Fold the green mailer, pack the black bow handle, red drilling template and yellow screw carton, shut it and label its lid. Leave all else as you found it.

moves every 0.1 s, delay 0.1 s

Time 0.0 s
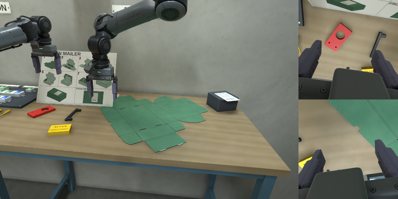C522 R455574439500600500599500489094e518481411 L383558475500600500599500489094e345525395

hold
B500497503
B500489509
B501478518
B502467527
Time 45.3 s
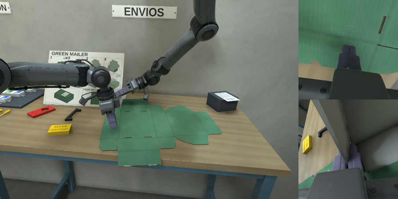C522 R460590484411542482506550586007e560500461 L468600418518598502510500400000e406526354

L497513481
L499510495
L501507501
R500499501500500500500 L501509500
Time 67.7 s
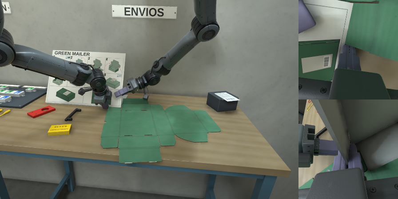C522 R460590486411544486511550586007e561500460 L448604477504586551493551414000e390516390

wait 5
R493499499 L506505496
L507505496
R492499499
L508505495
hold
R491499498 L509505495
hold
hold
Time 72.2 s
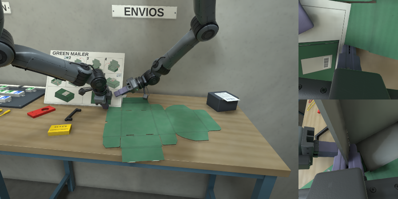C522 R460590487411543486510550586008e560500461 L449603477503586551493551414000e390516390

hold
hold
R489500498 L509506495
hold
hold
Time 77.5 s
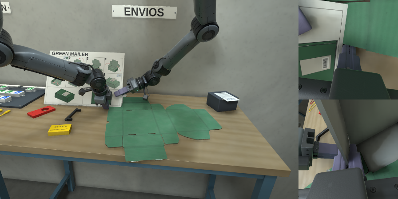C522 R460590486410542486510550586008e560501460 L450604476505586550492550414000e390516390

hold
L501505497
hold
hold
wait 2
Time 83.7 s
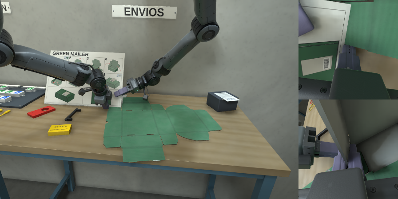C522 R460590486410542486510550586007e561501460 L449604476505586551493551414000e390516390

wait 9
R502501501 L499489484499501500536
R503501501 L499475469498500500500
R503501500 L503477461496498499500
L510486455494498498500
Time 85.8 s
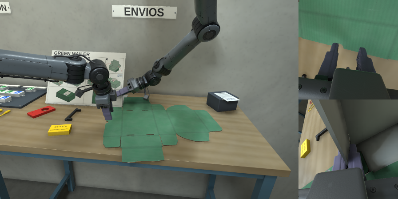C522 R461590486410542486511550586007e561500460 L463591427509595530503530405036e383519364

L512504452492497498500
R501501501500501498500 L509511452493497498500
L506518453493497498500
R500501500 L504520457493497498500
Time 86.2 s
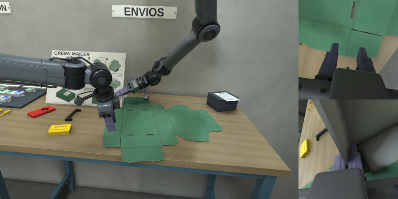C522 R461590486410543486511550586007e561500460 L469592406511597520509519402036e383519357

L502513474495499498500
L500504492
L500500500500500500500
hold
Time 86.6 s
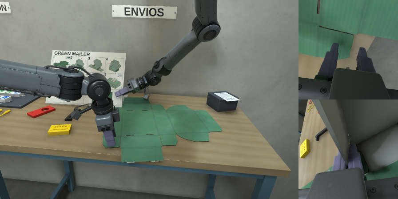C522 R461590486411543487511550586007e562500460 L471598394513598513511512401036e383519352

L500500500
hold
hold
R500501501
L500500501
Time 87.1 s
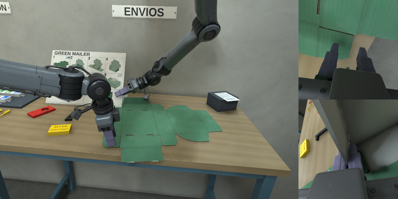C522 R461590486411543487511550586007e562500460 L471598394513598513512512401036e383519352

R500501501
hold
hold
hold
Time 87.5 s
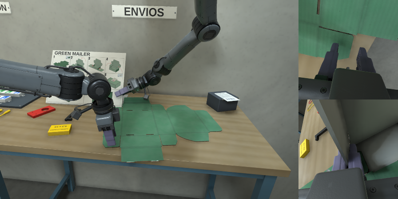C522 R461590486411543487511550586007e561500460 L471598394513598513512512401036e383519352

L499509503500501500500
L498517505500502500500
L499515505500502500500
L499510505
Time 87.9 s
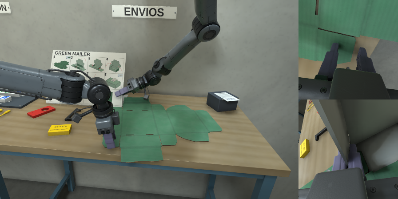C522 R461590487411543487511550586007e561500460 L470602395513598513510512401036e384520352

L499505508
L499503510
L499503510
hold
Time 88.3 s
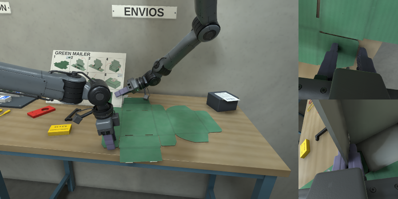C522 R461590486411543487511550586007e561500460 L470604397514598511509510401037e386520352

L499503508
hold
hold
L499500508
L499496508
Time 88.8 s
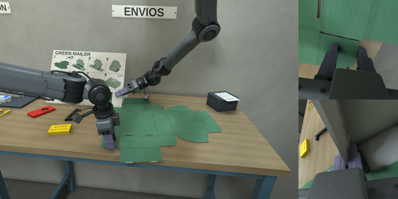C522 R461590486411543487511550586007e561500460 L470604397513599511509509401037e387520351

L500491506
L500487504
L500485504
L499484506
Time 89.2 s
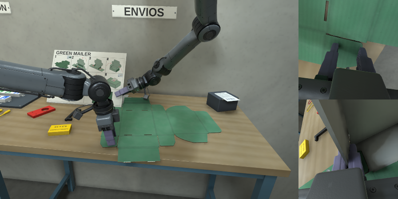C522 R461590487411543487512550586007e562500460 L470600399514598513509511401036e386520352

L499484508
L500486507
L501497497
L502511483
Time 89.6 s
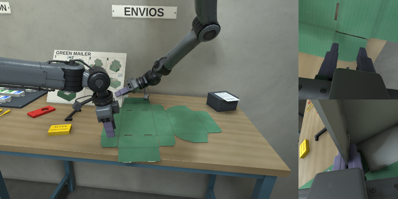C522 R461590486411543487512550586007e562500460 L469593402513598513509512401036e387520349

L500519481
L499519488
L499513495
hold
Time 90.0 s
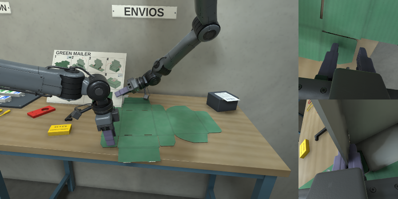C522 R461590486411543487512550586007e562500460 L470600396513598513509512401036e384519353

hold
hold
hold
hold
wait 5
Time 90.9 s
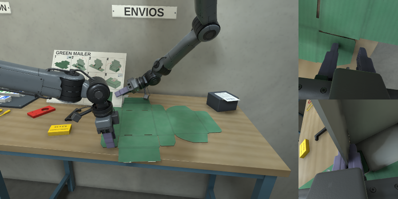C522 R461590486411544487512550586007e561500460 L470601396513598513509512401036e384519353

hold
R500500500500501500500
hold
hold
R500500501
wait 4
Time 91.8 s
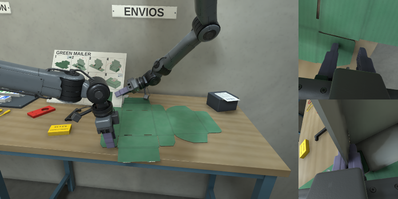C522 R461590486411543487512550586007e562500460 L470601396513598513509512401036e384519353

hold
hold
hold
hold
hold
R500500500500500500500
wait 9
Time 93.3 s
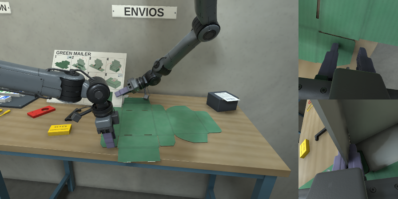C522 R461590486411543487512550586007e561500460 L470601396513598513509512401036e384519353

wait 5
L500500501500500500540
L499501504498500503540
L498502507496500505540
L498502508496501505540
L496502508496501506540
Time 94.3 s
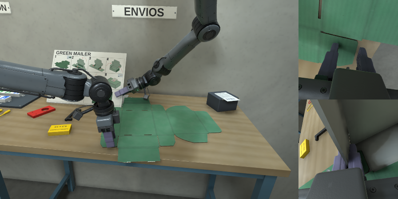C522 R461590486411543487512550586007e561500460 L469601397510599510509509401038e387521352

L496501509496501506500
L497501508496500506500
L498501505497500504500
hold
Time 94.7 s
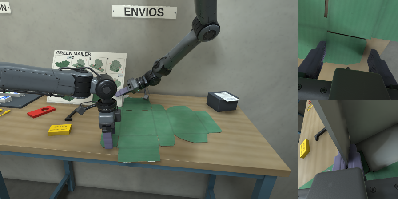C522 R461590486411543487512550586007e561500460 L468602401501600503507503400078e395523350

hold
L499503501
L500506503
L500506503
